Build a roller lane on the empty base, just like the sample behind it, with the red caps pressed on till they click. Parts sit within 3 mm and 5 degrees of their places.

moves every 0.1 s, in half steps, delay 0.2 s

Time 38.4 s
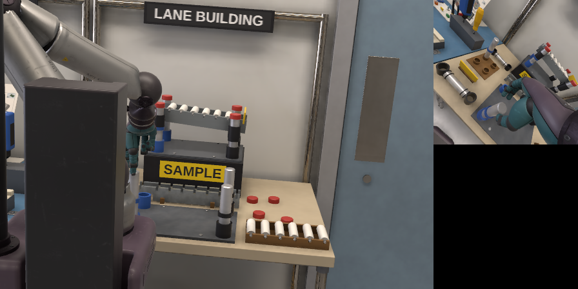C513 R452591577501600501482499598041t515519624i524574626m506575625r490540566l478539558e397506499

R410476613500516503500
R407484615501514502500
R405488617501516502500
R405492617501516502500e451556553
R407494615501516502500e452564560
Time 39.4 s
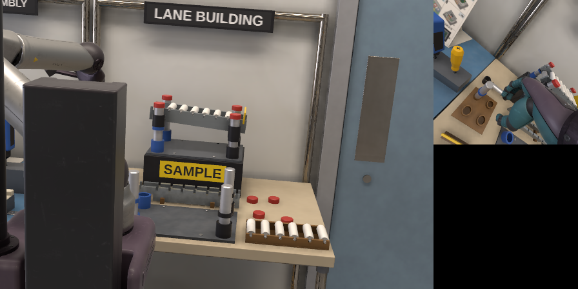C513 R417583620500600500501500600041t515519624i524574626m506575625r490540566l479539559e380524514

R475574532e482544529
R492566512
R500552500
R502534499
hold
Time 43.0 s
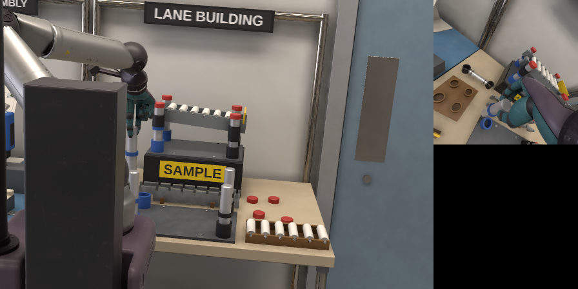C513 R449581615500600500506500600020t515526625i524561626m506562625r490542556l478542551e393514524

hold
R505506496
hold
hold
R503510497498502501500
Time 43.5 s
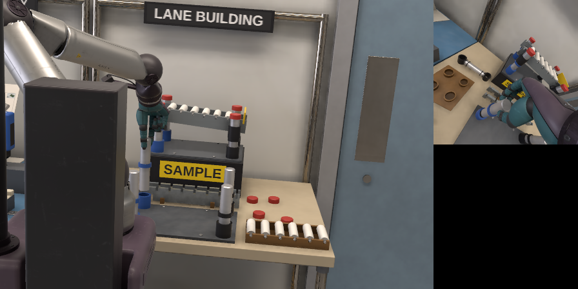C513 R457587612500600500506500600020t515526625i524561626m506562625r490543556l478542551e397511527

R503520500500500503500
R503528500
R503526497500500503500
R502518496
hold
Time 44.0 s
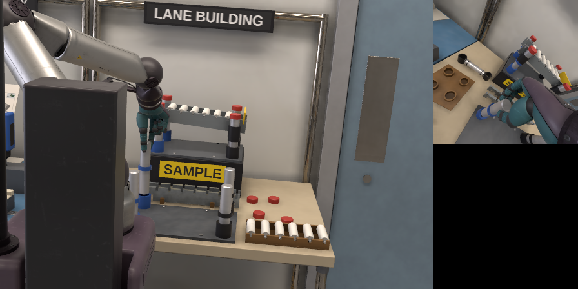C513 R457590612499600500506500600020t515526625i524561626m506562625r490543556l478542551e398511528

hold
R502500499
hold
hold
R502514499t501517496i498490497m500495499
R502530499e498510515
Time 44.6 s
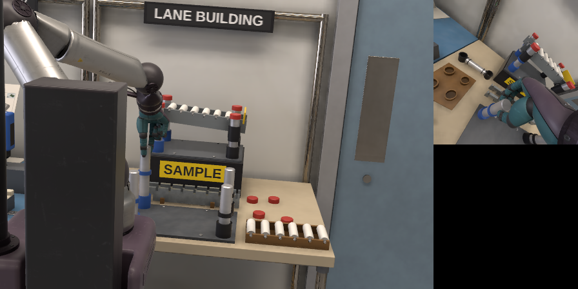C513 R457592612498600499506501600020t515526625i524561626m506562625r490543556l478542551e398511529

R503540497
R503536497
R503524497
hold
hold
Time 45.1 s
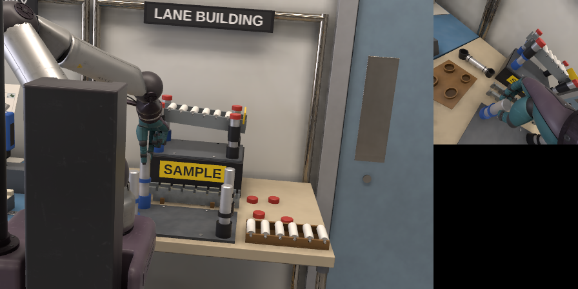C513 R457599612498600499506501600020t514527625i525561626m506563626r490543556l478542551e398513532

hold
Rt503516495m500493497
Re526474488
Re554450477
Re580432467
R503500497e589432465
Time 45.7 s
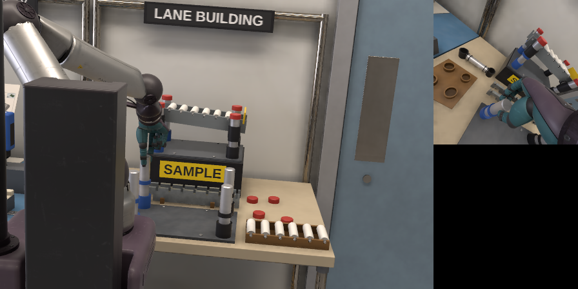C513 R457599612498600499506501600020t514527624i525561626m506563625r490543556l478542551e399512532

Re590440467
Re586450471
Re581458474
Re577464478
Re571470481
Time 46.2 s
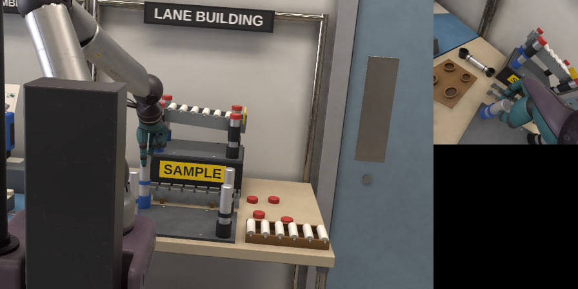C513 R457599612498600499506501600020t514527624i525561626m506563625r490543556l478542551e419498524

Re565476483
Re559482486
Re555486487
Rt504516496i497489496m500495498e549488489
Re545490490
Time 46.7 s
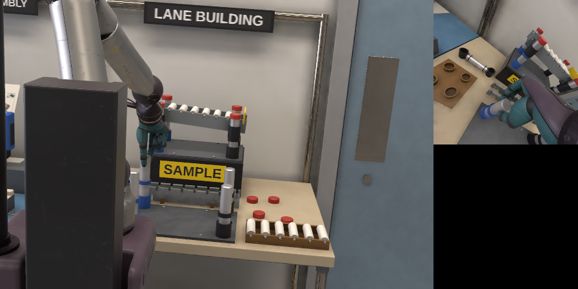C513 R457599612498600499506501600020t514527624i525561626m506563625r490543556l478542551e430494521

Re540492491
Re537494494
Re534494494
Re533494495
Re532496494
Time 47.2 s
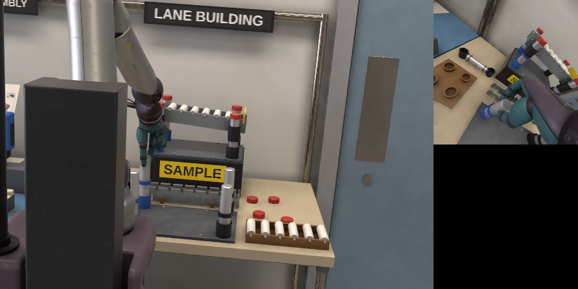C513 R457599612498600499506501600020t515526624i524561626m506562625r490543556l478542551e440491519

Re530496495
Re527498495
Re527498495
Re526498496
Rt501512497i499492497m500496499e526498496
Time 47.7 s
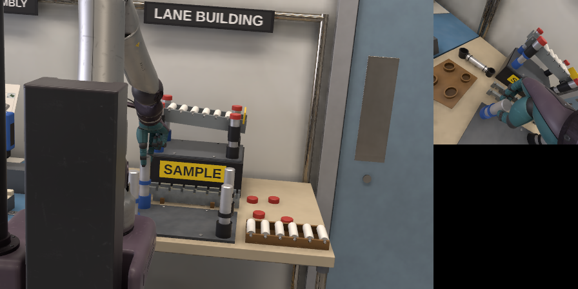C513 R457599612498600499506501600020t515526624i524561626m506562625r490543556l478542551e445491518

R500498497t500504499i500497499m500499499
Rt500499500i500501500m500501500
Rt500497500i499503500m500503500
R502498499t500495500i499505500m500505500
Rt500491500i500513499m500511500r500498504l500500503
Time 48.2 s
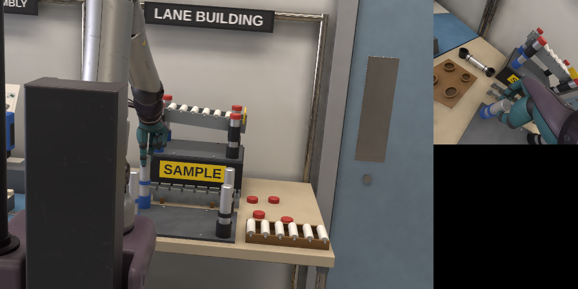C513 R457599612498600499506501600023t515525624i524563626m506564625r490543556l478542551e449491517

Rt500495500i500510500m500508500r500499503l500499503
Rt500499500i500506500r500498507l501498506
R502494499t500502500r500500504
R500476497t500502500i500499500r500500504l500500503
R496456495r500500502l500500502
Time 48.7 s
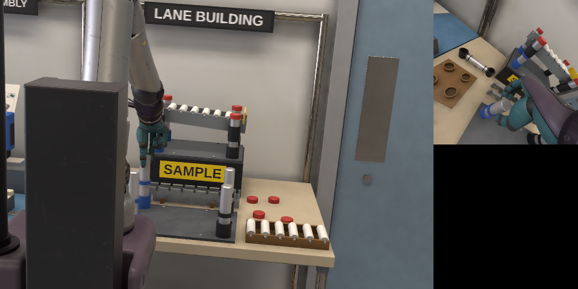C513 R457599612498600499506501600040t515519624i524574626m506574625r490541561l478540556e450491517

R479446479503500500500r500500502
R457448460504500499500
R432472437507500499500r500499501l500500501
R417498423509500498500r500499501
R415520423509500498500
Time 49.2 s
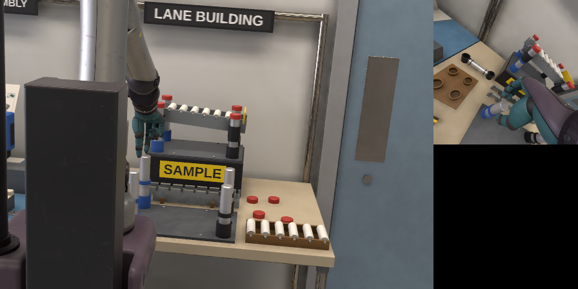C513 R451591607499600501506499600038t515520624i524573626m506574625r490541565l478540559e448489506

R419528428510500499500r500500501
R425530435l501499500
R428532435507500499500
R429536437507502499500
R428542435507502499500
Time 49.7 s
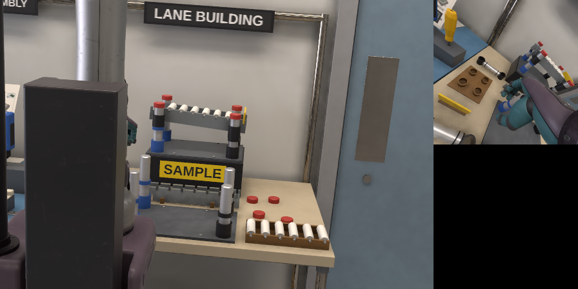C513 R437595594500600507506493600038t515520624i524573626m506574625r490540566l479539559e449488497

R425552435508502501500
R428566435508500501500
R436580445508500501500
R450584458
R468578475504500502500
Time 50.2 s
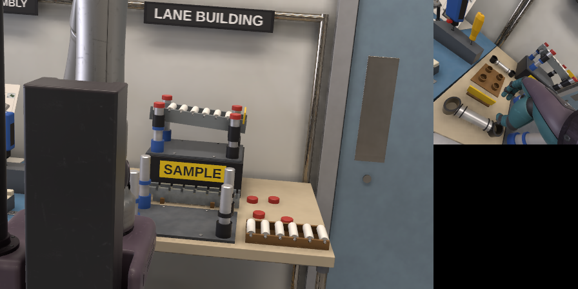C513 R421607580502599512507488599038t515520624i524573626m506574625r490540566l479539559e448488501

R484560488
R495536494
hold
hold
hold
